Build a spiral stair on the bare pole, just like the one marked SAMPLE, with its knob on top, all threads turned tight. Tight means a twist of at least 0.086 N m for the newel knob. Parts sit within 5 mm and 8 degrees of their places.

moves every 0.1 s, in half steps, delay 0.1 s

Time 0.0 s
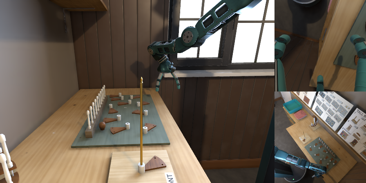C517 R547564492500600500402500520147t500416653i573542653m427542653e569493445

hold
R496500497502496502500t500506500i495497500m505497500
R487502494504492501500t500512500i490494500m510494500
R476508483506484503500t500511500i490494500m510494500
R464510470511476507500t500508500i491495500m509495500
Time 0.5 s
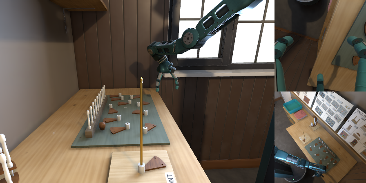C517 R545564492499600502401499516133t500425653i565537653m435537653e569494443

R457510449515464510500t500506500i491495500m509495500
R452506428520456512500t500505500i491495500m509495500
R458500409522450511500t500506500i491495500m509495500
R470494395522448511500t500507500i491495500m509495500
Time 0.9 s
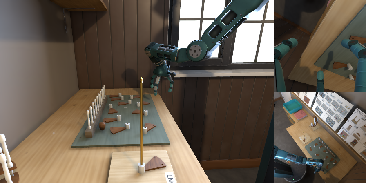C517 R535566480490599513401491487110t500433653i554531653m446531653e571507428

R484486389521446509500t500508500i490494500m510494500
R493480386519446508500t500508500i490494500m510494500
R501474385517448506500t500508500i490494500m510494500
R508470388515448506500t500508500i490494500m510494500
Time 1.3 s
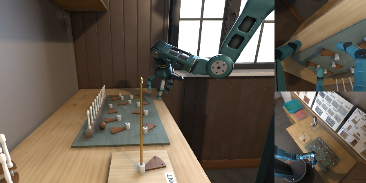C517 R532562456477595521415491448086t500443653i542524653m458524653e584521406

R508466390513446506500t500508500i489494500m511494500
R508464392513446504500t500510500i489494500m511494500
R505464395513448504500t500512500i489493500m511494500
R499466397511448505500t500512500i490494500m510494500
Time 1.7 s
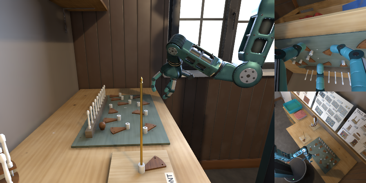C517 R533554432465592520442495419058t500455653i529517653m471517653e600526393

R493468398509446505500t500513499i494497499m505497499
R486468395509444505500t500513499i496498499m504498499
R482468391507444505500t500504499i494497498m506497498
R477470388505444505500t500510496i483490492m518490492
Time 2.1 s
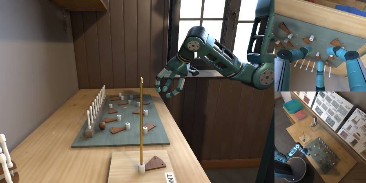C517 R531547410456589511477501403036t500471652i521512652m478513652e610527390

R477470384503448506500t500504500i500500501m500500501
R479470382503450506500t500502501
R481472382503452506500t500500503
R483474383501456506500t500501501i504502501
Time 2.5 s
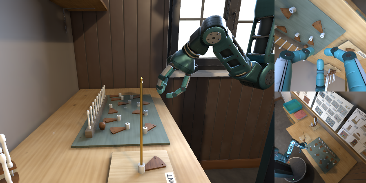C517 R527541388451587499511505401026t500476651i517510652m483510652e609527389

R488476393499462506500t500501500m499501500
R494480408499470506500
R495486432499480504500
R496492454498488502500
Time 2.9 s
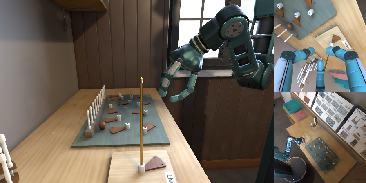C517 R525535363449585486539508408031t500476652i521512653m479512653e605527386

R497494474
R499498490
hold
hold
